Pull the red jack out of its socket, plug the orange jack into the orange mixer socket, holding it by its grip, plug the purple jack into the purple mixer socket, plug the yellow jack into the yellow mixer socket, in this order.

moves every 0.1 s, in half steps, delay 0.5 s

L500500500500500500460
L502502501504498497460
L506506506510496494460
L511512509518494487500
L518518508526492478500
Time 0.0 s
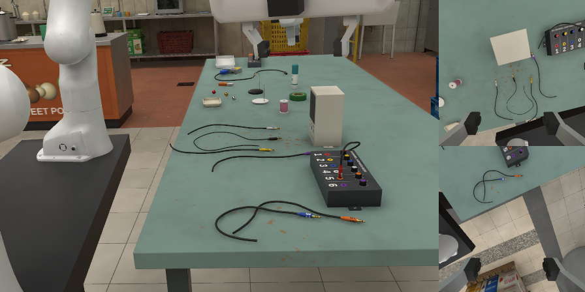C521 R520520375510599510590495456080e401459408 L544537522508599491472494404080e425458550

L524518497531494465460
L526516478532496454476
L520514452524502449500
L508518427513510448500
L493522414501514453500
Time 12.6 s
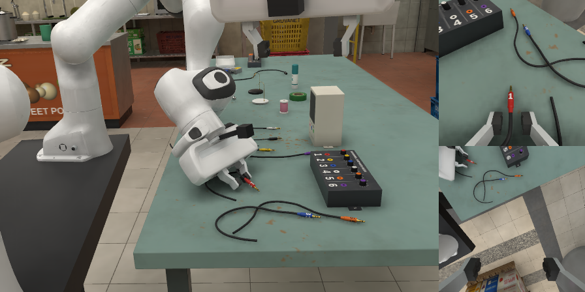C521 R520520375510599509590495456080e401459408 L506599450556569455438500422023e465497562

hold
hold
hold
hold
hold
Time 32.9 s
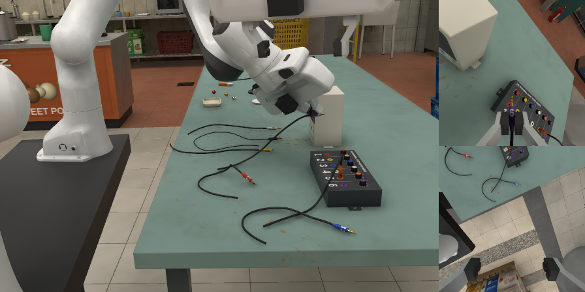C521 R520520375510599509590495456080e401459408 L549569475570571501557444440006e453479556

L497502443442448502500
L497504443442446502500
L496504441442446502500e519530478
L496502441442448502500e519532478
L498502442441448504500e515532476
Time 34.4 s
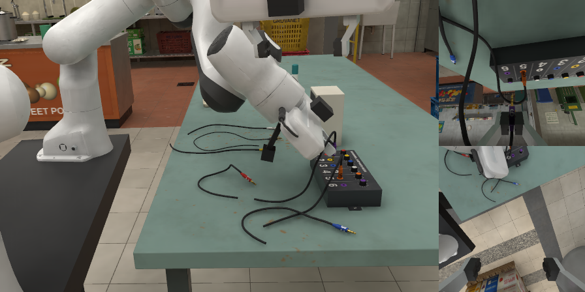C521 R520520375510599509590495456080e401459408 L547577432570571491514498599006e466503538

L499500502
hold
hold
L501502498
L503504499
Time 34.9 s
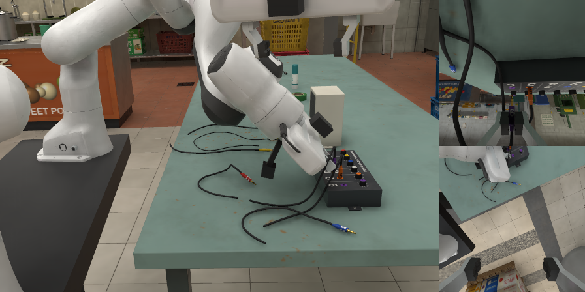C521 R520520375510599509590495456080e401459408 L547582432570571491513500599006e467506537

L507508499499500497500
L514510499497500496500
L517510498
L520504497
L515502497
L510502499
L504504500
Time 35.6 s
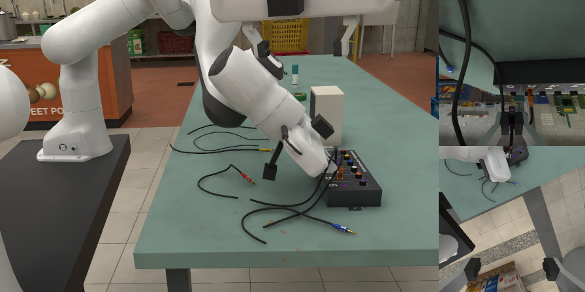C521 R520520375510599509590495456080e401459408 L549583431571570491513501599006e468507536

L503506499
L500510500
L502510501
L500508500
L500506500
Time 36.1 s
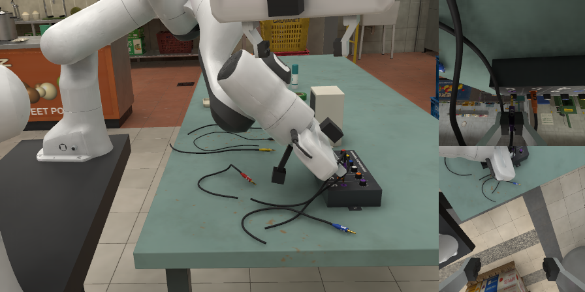C521 R520520375510599509590495456080e401459408 L552585431571570490513501599006e468510535

hold
L500504500500500500500
hold
hold
L500504500
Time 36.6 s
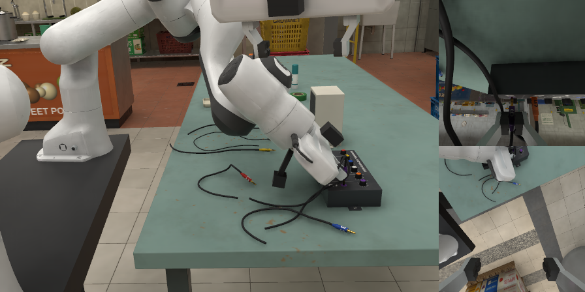C521 R520520375510599509590495456080e401459408 L552586431571569490513501599006e468511535

L500506500
L500510500
L500514500
L500520500e504516502
L500522500
L499526502
L497528501
L497528501
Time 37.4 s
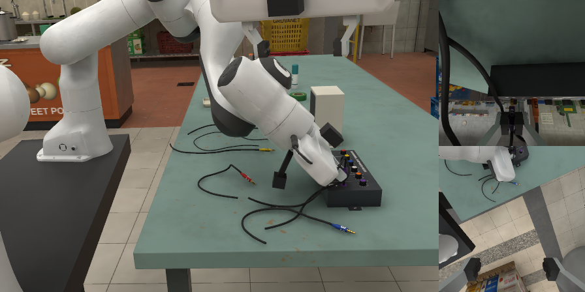C521 R520520375510599509590495456080e401459408 L552587431572569490513501599006e468511534

hold
hold
L500516500
L500510500
L500504500
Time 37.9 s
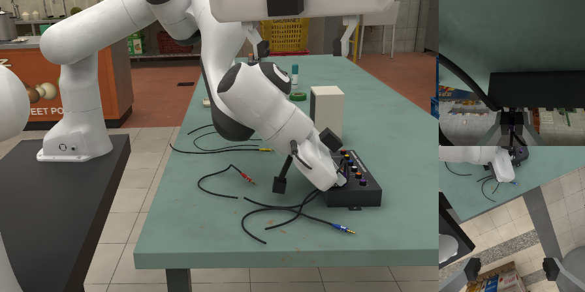C521 R520520375510599509590495456080e401459408 L552589431572568490513501599007e469513534

L499498502
hold
hold
L500498500500500500511
hold
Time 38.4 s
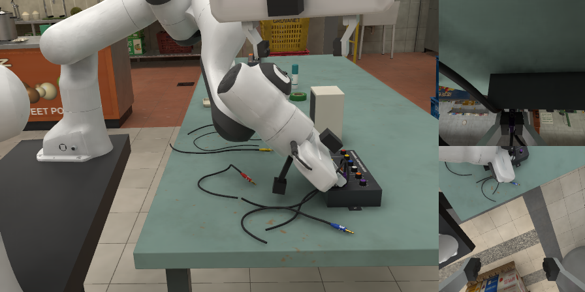C521 R520520375510599509590495456080e401459408 L553589431572569490513501599007e469513534

hold
hold
hold
L498500499
hold
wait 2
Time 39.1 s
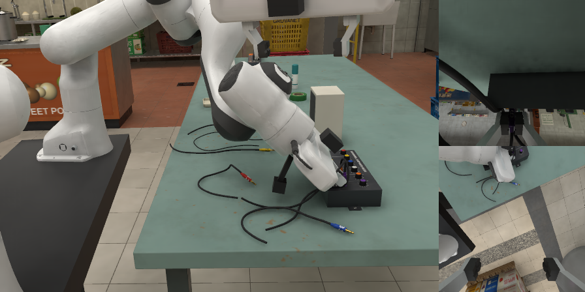C521 R520520375510599509590495456080e401459408 L553589431571569490513501599017e469513535

L493496501
L483492502
L468482505
L455474507
L453460511507506499500
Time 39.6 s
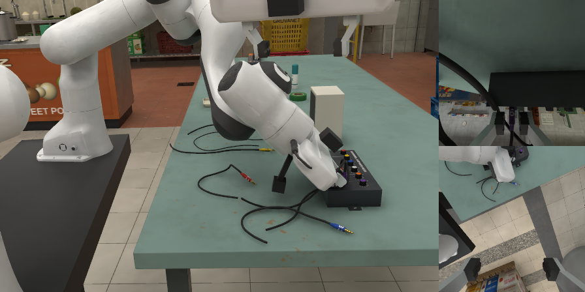C521 R520520375510599509590495456080e401459408 L552589431571569490513501599017e469513535

L458458518514512499506e485450528
L471472532523522499500
L479492541535534499500
L484504553548546497500
L482510561556556494500
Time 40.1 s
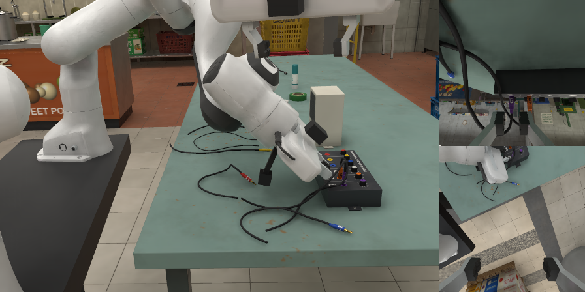C521 R520520375510599510590495456080e401459408 L543583432572569490515499599018e466503538

L483512568560558494500
L482512566560560494500e479464530
L482512566559560496500
L485514569559560496500
L485512565558560493500
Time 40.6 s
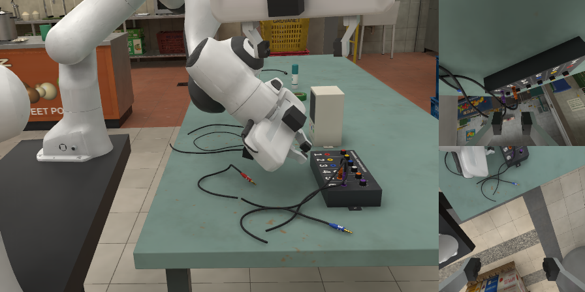C521 R520520375510599510590495456080e401459408 L536580445571570489548464580024e462491546

L483512564558560493500
L483512564558560493500
L481512563558562493500
L483512564558562493500
L484512562558560493500
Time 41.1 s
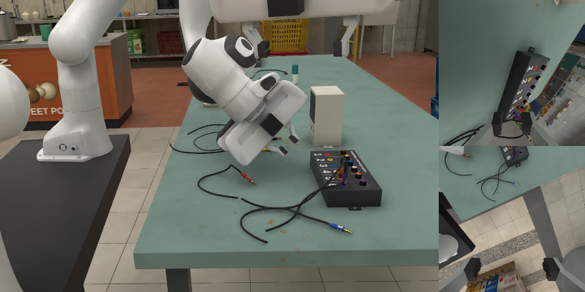C521 R520520374510599510590495456080e401459408 L531583463569571489572431511024e455481552

L482512561557560495500
L481512560557562495500
L482512561557562492500
L482514557554558493500
L485512549547550494500
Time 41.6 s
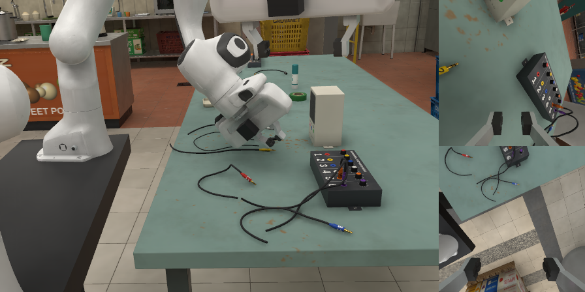C521 R520520375510599510590495456080e401459408 L526587480568572488549443434024e447473553

L485510540539542496500
L492506527526528498500
L494504515514516499500
L498502508507506499500
hold
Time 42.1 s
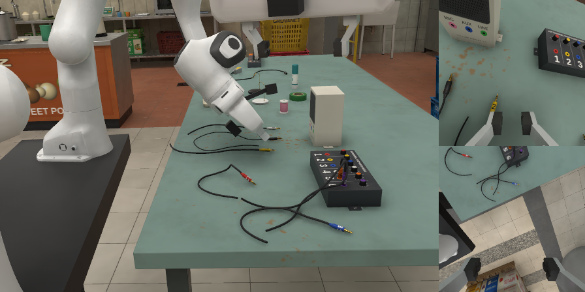C521 R520520375510599510590495456080e401459408 L521590496567573488497486401024e442468553

hold
hold
L501502498499500497500
L503506499498500495500
L503512499498500495500e512510511
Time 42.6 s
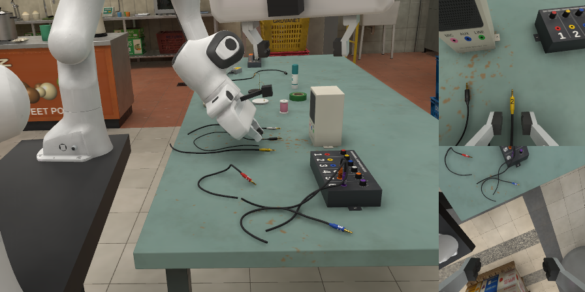C521 R520520375510599509590495456080e401459408 L520591500566574488482500402024e440467553

L505516498
L508522498
L511524497
L507524499
L507518499
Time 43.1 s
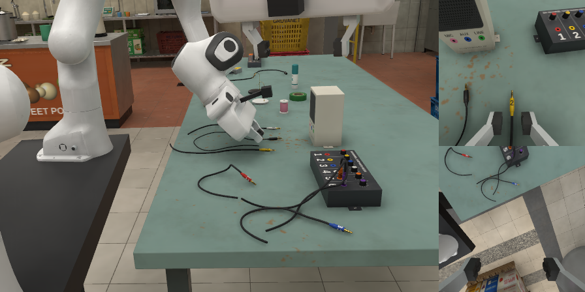C521 R520520375510599510590495456080e401459408 L520592500568572487482500402024e442468554

L505512498
L503508499
hold
hold
L500500500500500500476
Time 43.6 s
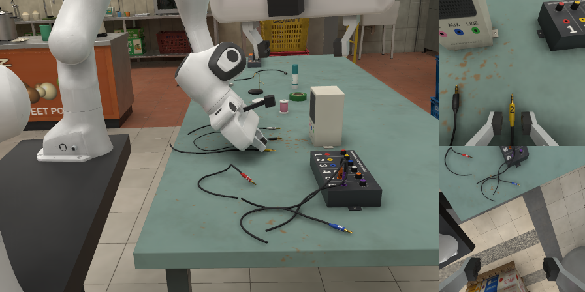C521 R520520375510599509590495456080e401459408 L523598499568572487482500402024e447473555

hold
hold
hold
hold
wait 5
L500490500
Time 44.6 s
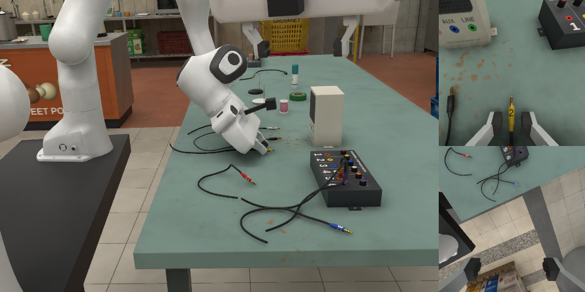C521 R520520375510599510590495456080e401459408 L523599499568572487482500402014e448474555

L500478500
L504458497495494502500
L508440493487488502500
L514418487476476503500
L520408481465464506500
L525416475455454507500
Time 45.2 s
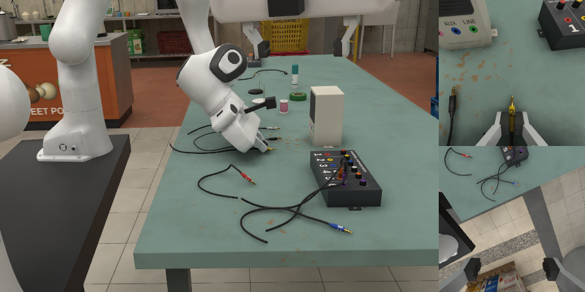C521 R520520375510599509590495456080e401459408 L523596499568572487483499402007e446472555

L530434471445446508500
L531458469442440509500
L532476467441440508500
L530492466441440508500
L530498466441442508500
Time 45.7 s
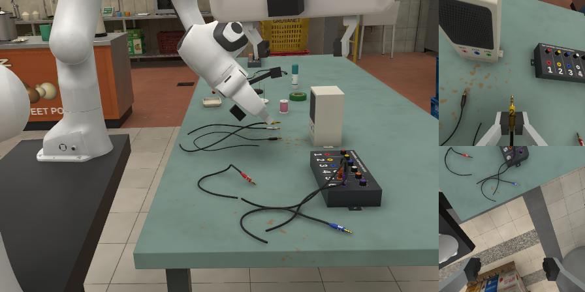C521 R520520374510599510590495456080e401459408 L527576495569572487511472405007e436464553

L528502465441442508500
L528504465442440509500
L529504464442440509500
L528504463441442508500
L528504463441442508500e535534510
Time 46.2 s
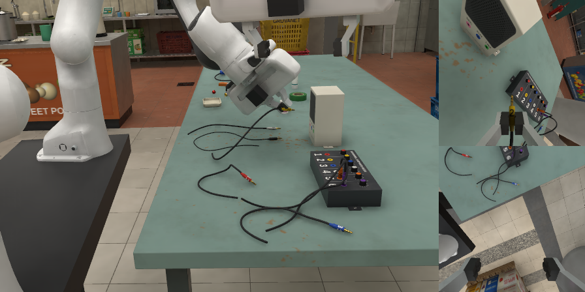C521 R520520375510599509590495456080e401459408 L536569485569571487563432463007e440467555

L528502463440442510500
L528502461440440510500
L528502461442442509500
L526506462442444509500
L525512463445448508500
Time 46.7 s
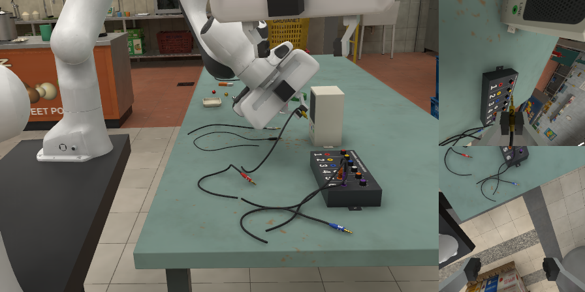C521 R520520375510599509590495456080e401459408 L544570475570570487568441544007e449475557

L521522470455456507500
L515532476468468505500
L509538484480482503500
L504540493490492501500
L501532498496496500500
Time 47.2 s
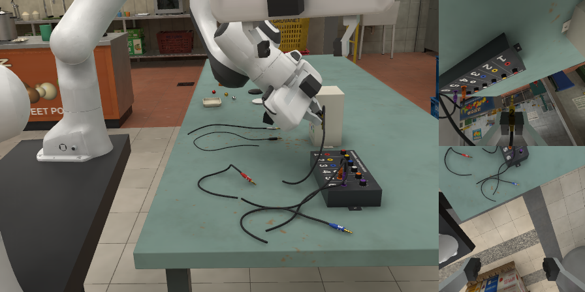C521 R520520375510599509590495456080e401459408 L551571465570570486536482592007e458485556

L500520500
L500508500
hold
hold
hold
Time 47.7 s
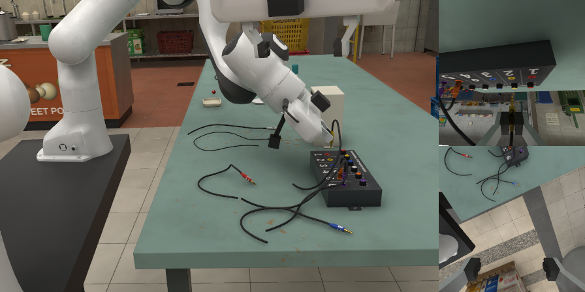C521 R520520375510599509590495456080e401459408 L554581462570570486519501598007e463493554

L500502500498500499500
L498506499e505508507
L500508500
L500510500
L500510500
L500512500
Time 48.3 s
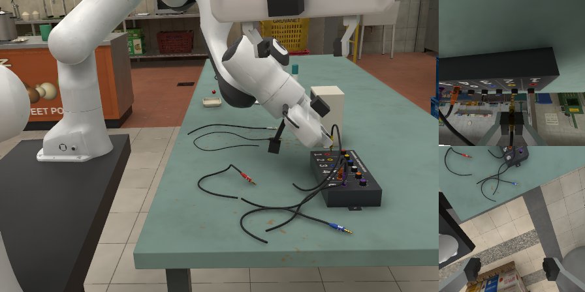C521 R520520375510599510590495456080e401459408 L554582462571569486519501598007e463494553

L502512501
L500510500
L500508500
L500506500
hold
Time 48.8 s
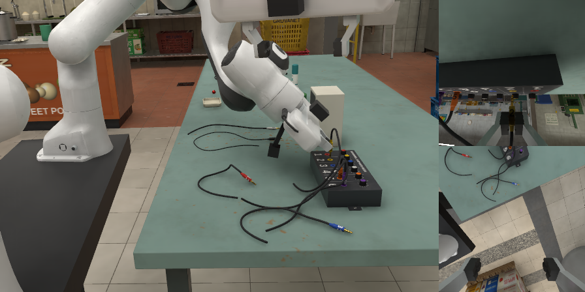C521 R520520375510599509590495456080e401459408 L554585462571569486519501598007e464496554

hold
hold
L500504500
L500506500
L500510500
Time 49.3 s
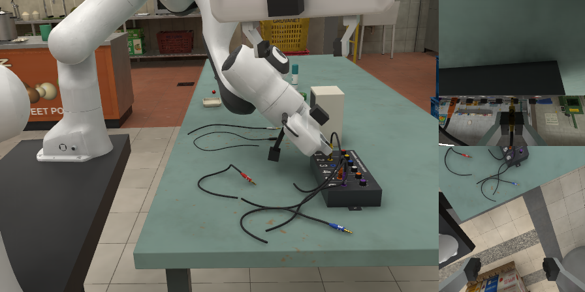C521 R520520375510599509590495456080e401459408 L554586462571569486519501598007e465497554

L500516500
L500520500
L500522500
L500526500
L499528502
L500520500
L499520502
